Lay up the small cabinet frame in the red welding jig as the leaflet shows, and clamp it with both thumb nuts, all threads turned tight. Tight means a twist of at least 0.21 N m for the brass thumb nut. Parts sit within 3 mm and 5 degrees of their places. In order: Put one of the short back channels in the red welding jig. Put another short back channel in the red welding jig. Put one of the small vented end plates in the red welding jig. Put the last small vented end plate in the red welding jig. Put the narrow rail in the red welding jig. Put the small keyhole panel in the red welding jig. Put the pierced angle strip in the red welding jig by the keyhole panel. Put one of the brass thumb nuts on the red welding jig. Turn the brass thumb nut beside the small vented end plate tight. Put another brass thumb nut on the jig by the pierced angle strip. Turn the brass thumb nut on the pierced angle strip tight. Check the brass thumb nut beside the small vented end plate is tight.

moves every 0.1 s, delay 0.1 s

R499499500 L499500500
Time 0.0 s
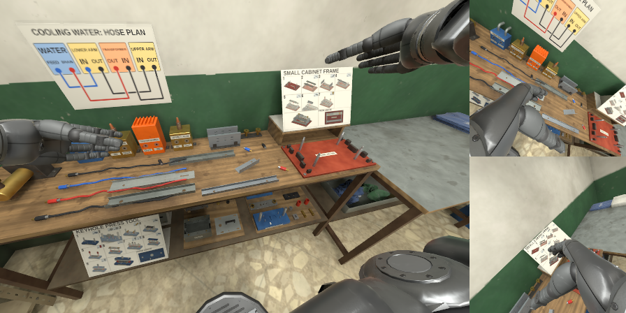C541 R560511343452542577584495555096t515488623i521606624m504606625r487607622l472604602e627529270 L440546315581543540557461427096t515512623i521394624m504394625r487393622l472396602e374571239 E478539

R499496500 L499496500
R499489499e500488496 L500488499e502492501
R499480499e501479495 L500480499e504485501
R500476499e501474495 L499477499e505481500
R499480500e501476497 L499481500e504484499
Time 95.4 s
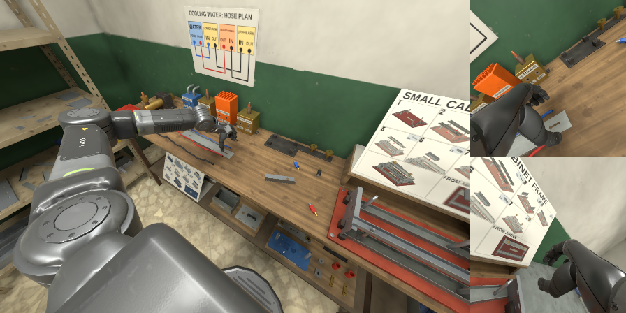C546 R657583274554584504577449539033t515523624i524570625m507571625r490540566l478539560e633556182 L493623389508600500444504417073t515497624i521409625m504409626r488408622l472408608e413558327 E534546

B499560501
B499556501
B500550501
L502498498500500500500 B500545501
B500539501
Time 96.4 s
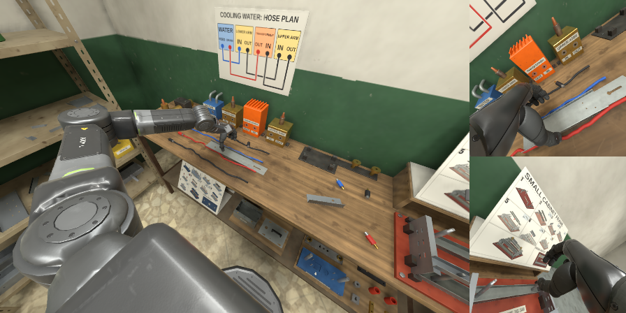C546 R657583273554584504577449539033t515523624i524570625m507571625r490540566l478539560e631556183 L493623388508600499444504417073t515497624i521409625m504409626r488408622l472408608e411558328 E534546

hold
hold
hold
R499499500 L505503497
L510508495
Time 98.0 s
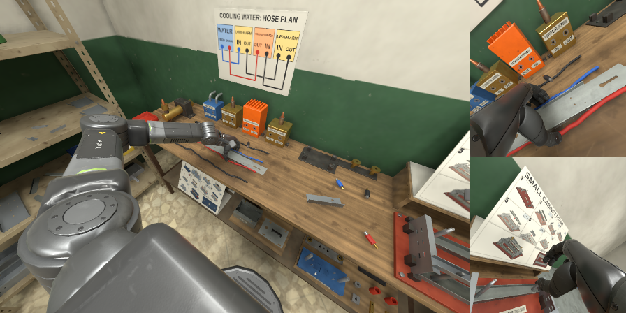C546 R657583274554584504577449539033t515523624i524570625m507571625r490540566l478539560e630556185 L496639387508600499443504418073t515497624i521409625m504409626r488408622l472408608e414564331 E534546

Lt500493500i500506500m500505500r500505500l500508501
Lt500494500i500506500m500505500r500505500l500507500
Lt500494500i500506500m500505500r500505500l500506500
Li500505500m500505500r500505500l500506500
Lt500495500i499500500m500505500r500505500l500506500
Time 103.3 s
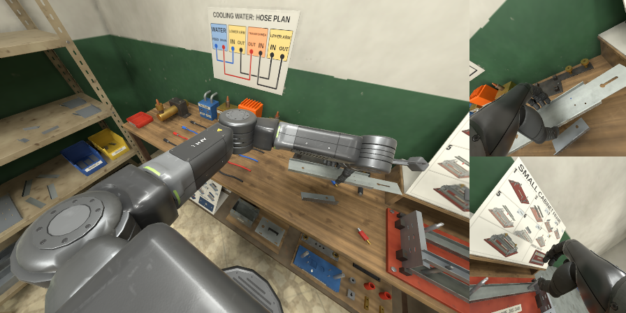C546 R657583273554584504577449539033t515523624i524570625m507571625r490540566l478539560e631556184 L590606331508600501470504405051t514487625i521421625m504420625r487420622l472424609e504561330 E534546

B509451462
Lt502478496 B510447459
B510445458
B510444456
B510445457
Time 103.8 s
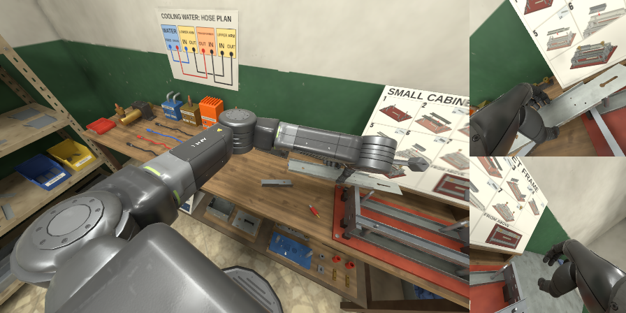C546 R656583274553584504577449539033t515523624i524570625m507571625r490540566l478539560e629556184 L589606331508600502470504405051t515487624i521421625m504420625r487420622l472424609e501561331 E534546

B510448460
B509454465
B507461470
B506470477
B504479484
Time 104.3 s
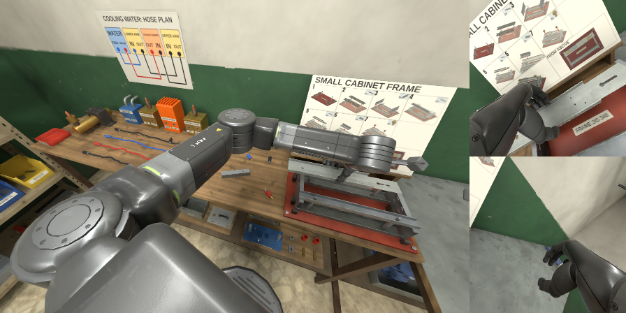C546 R656584274553585504577450538033t515523624i524570625m507571625r490540566l478539560e627556185 L588607331507600502470504405051t515486624i521421625m504420625r487420622l472424609e499561332 E534546

B502490492
hold
hold
hold
hold
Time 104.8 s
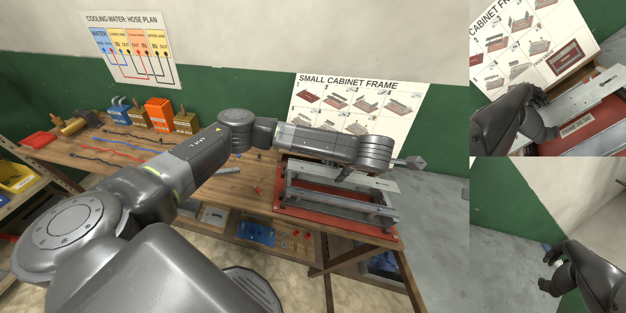C546 R656583274554584504577449539033t515523624i524570625m507571625r490540566l478539560e629556185 L588606332508600502470504405051t515486624i521421625m504420625r487420622l472424609e501561331 E534546

L502498497
hold
hold
hold
hold
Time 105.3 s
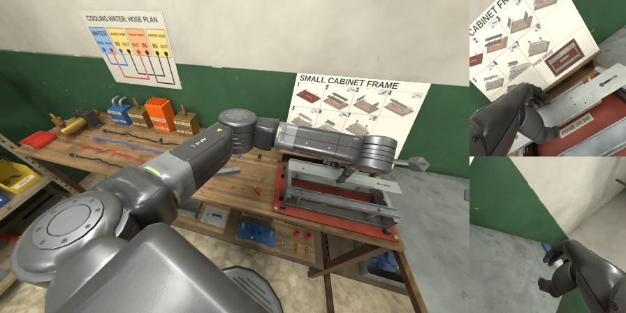C546 R656583274553584504577449538033t515523624i524570625m507571625r490540566l478539560e629556185 L589606331508600502470504405051t515486624i521421625m504420625r487420622l472424609e501561331 E534546

hold
L502497506
L506498514
L509501525500499500500
L511505530
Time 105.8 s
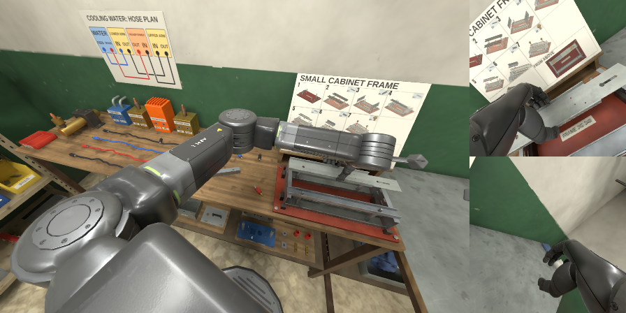C546 R656583274553584504577449539033t515523624i524570625m507571625r490540566l478539560e629556185 L590606334508600502470504405051t515486624i521421625m504420625r487420622l472424609e502561331 E534546

L509509525500499500500
L505511514501499499500
L501508504501499499500
hold
hold
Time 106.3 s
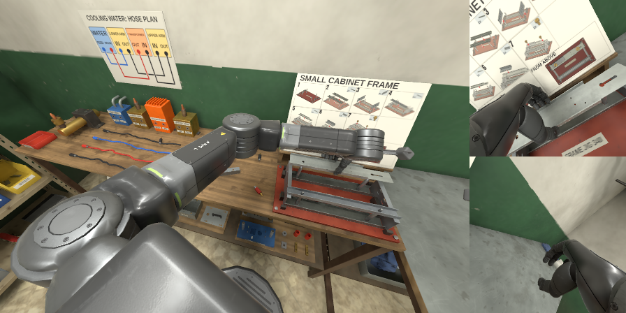C546 R656583274553584504577449539033t515523624i524570625m507571625r490540566l478539560e629556185 L594611343508600502472504404051t515486624i521421625m504420625r487420622l472424609e504563329 E534546

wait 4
L498497500
hold
Lt500478496r501503500
L498498500
hold
hold
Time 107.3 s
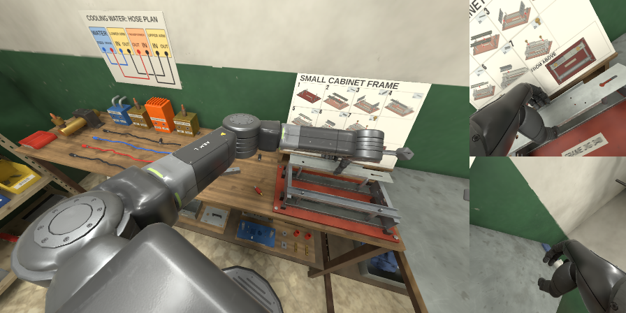C546 R656583274553584504577449539033t515523624i524570625m507571625r490540566l478539560e629556185 L594611344508600502472504404051t515486624i521421625m504420625r488420622l472424609e504563329 E534546

L499500498499499501500
L499503497499499502500
L499506497
L498507499
L498508500
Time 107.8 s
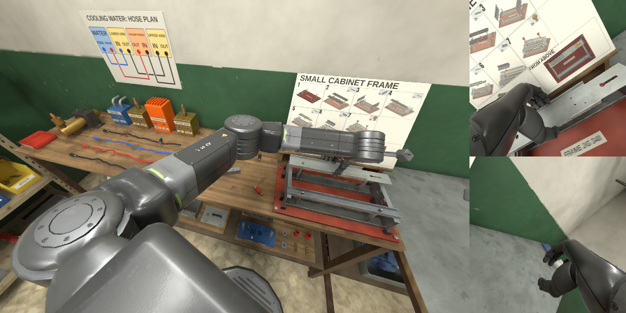C546 R656583274553584504577449539033t515523624i524570625m507571625r490540566l478539560e629556185 L594613343506600501473503404051t515486624i521421625m504420625r488420622l472424609e505564328 E534546

L498508500
L498507500e501501499
L499505500
L499502500
L498500499
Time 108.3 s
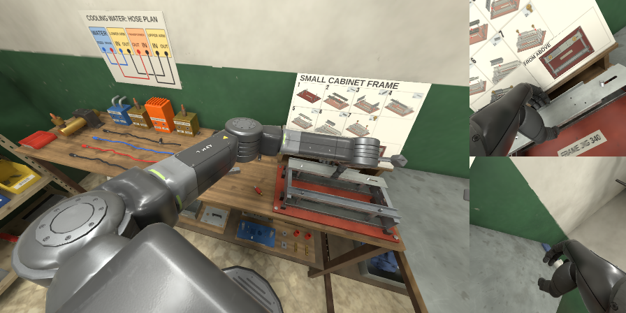C546 R656583274553584504577449539033t515523624i524570625m507571625r490540566l478539560e629556185 L594618343506600501473503404051t515486624i521421625m504420625r488420622l472424609e505565328 E534546

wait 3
L499499500t500489499i500506500m500503500r500501500
L499498500t501500500i500500501m500501500r500501500
Lt500501500i500499500m500499500r500499500l500499500
Lt500501500i500499500m500498500r500498500l500498500
Lt500501500i500498500m500497500r500497500l500497500
Lt500502500i500497500m500497500r500497500l500496500
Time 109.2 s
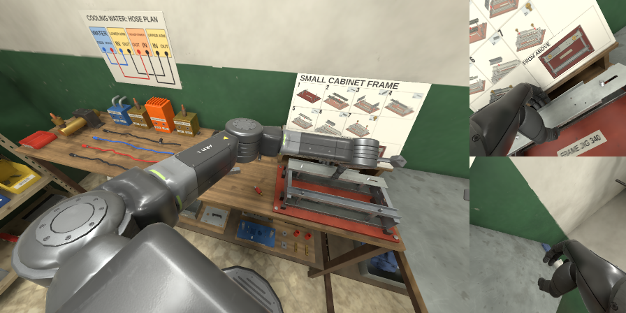C546 R656583274553584504577449539033t515523624i524570625m507571625r490540566l478539560e629556185 L594618343506600501473503404055t515489625i521419626m504418626r488419622l472423609e505566328 E534546

Lt500506500i500495500m500496500r500495500l500490500
Lt500504500l501491500
Lt500502500
hold
Ll500499500
Lt500499500
L498495500
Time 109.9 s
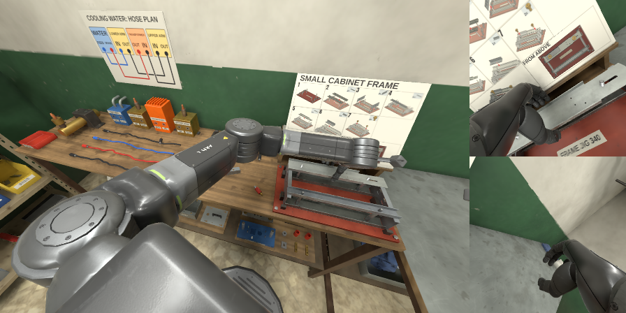C546 R656583274553584504577449539033t515523624i524570625m507571625r490540566l478539560e629556185 L594618343506600501473503404064t515493625i521414626m504414626r488413622l473411609e505566328 E534546

L498488500
L495479495
L490474487
L484471479
L481470474e494485507
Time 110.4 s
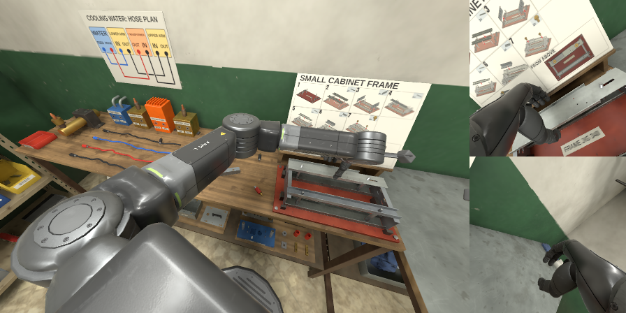C546 R656583274553584504577449539033t515523624i524570625m507571625r490540566l478539560e629556185 L592610340506600501473503404064t515493625i521414626m504414626r488413622l473411609e504563329 E534546

L482473476
L486480481
L491488489
L496495495
hold
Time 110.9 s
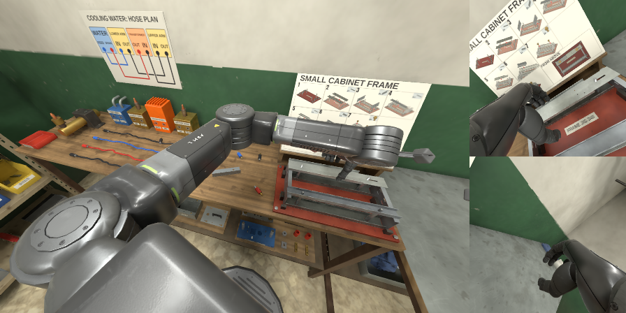C546 R656583274553584504577449539033t515523624i524570625m507571625r490540566l478539560e629556185 L586600331506600501473503404064t515493625i521414626m504414626r488413622l473411609e501558332 E534546

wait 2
Lt500501500i500499500
Lt500505500i501494500m501496500r500506499l500502500
Lt500512500i501487500m501490500r500528489l502519501
Lt500516499i502487500m502484500r501544465l506541488
Lt500514498i502488498m502484499r502535451l506545465
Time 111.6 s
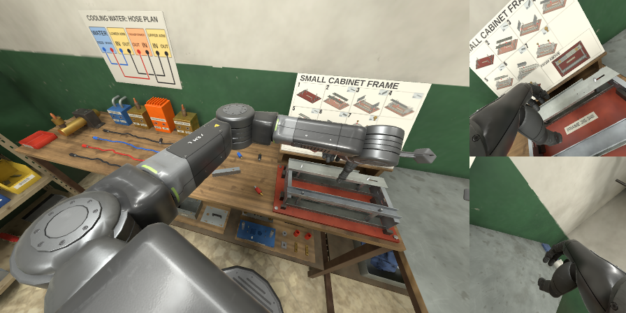C546 R656583274553584504577449539033t515523624i524570625m507571625r490540566l478539560e629556185 L586600331506600501473503404082t515502625i522403626m505407626r488435615l474425610e501558332 E534546

Lr502515460l502526455
Lr501502481l501507469
Lm500499500l500499485
Lr500500498l501500497
Ll501500498
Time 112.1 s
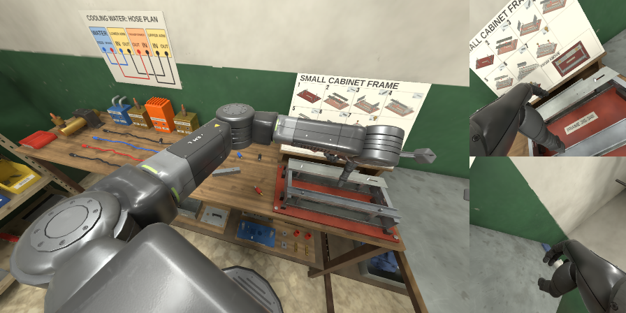C546 R656583274553584504577449539033t515523624i524570625m507571625r490540566l478539560e629556185 L586600331506600501473503404096t515512623i524398625m506394625r490460567l478461562e501558332 E534546

Ll501500498
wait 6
L497495500501502499500t500490501i500504500m500506500
L495490500502505499500t500484501i500509500m500512500
L490485502504510498500t500485501i500508499m500513500
L483482503506515497500t500487500i500505498m500512500
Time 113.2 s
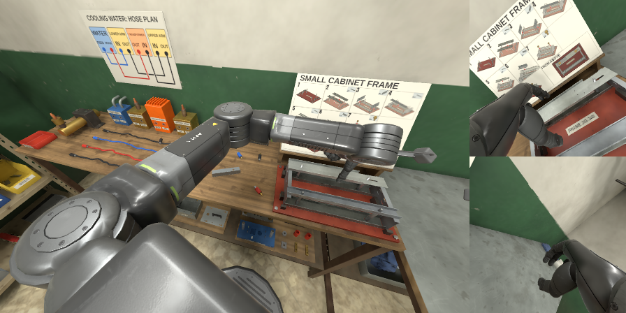C546 R656583274553584504577449539033t515523624i524570625m507571625r490540566l478539560e629556185 L585598331507600503468505405080t515500624i523406627m506403625r490460566l479461560e499557333 E534546

L477483504507517497500t500487500i500507499m500512500
L473485505508518497500t500487500i500512500m500512500
L472488506508519497500t500488500i500513500m500512500e458493516
L471490507509519498500t500490500i500512500m500512500
L470492507509519499500t500491500i500512500m500512500
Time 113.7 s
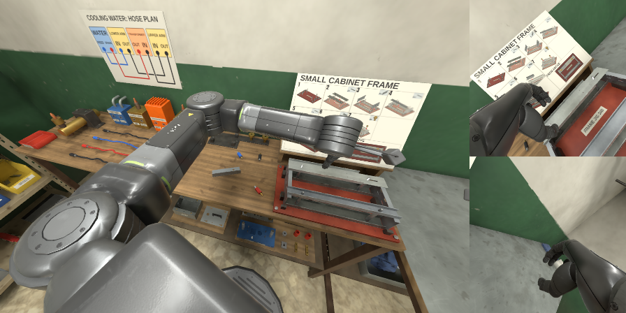C546 R656583274553584504577449539033t515523624i524570625m507571625r490540566l478539560e629556185 L574590334515598513442519421044t515481624i523421625m506422625r490460566l479461560e482554341 E534546

L470493506509518499500t500493500i500512500m500510500
L469494507509518499500t501498500i500502500m500502500r500500499l500500499
L469495507508518500500t500501500i500501500m500501500r500500499
L469496507508518500500t500499500i500501500m500501500
L469496507509519500500t501491498i500506499m500505499r500500499l500499499e448495497
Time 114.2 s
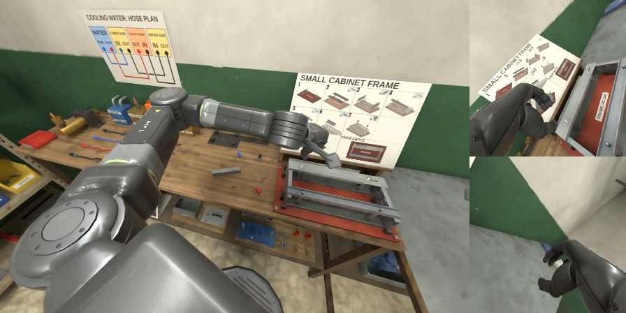C546 R657583274553584504577449539033t515523624i524570625m507571625r490540566l478539560e630556185 L560588338521595523420530448028t515474624i523431625m506432625r490460565l479461559e459553345 E534546

L468498507509519501500t500498500i500502500m500502500r500500501l500500501
L468498508508518502500t500496499i500502499m500502499r500500501l500500501
L468500508508518502500t500491498i500504499m500504499r500499498l500500498
L469500508508519502500t500502501i500500501m500499501r500499500l501500500
L469501507507519503500i500498501m500498501r500500501l500500501
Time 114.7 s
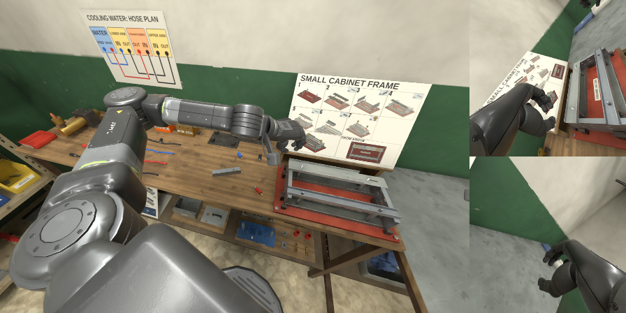C546 R657583274553584504577449539033t515523624i524570625m507571625r490540566l478539560e630556185 L545587342528591529408534481013t515465623i523437624m506437624r490459564l479461558e434551341 E534546

L468501508507519504500l500500501
L468502508506519504500
L468503509506519504500
L469504509506519504500
L469505509505520505500
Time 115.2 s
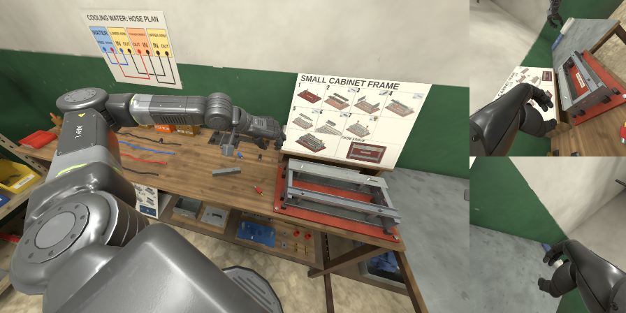C546 R657583274554584504577449539033t515523624i524570625m507571625r490540566l478539560e630556185 L529589346532590530405528516022t515472625i523434625m506434625r490460566l479461560e415548333 E534546

L470506509504520506500
L470507508504521506500
L471508508503520505500
L471510508502520506500
L473511508501520506500
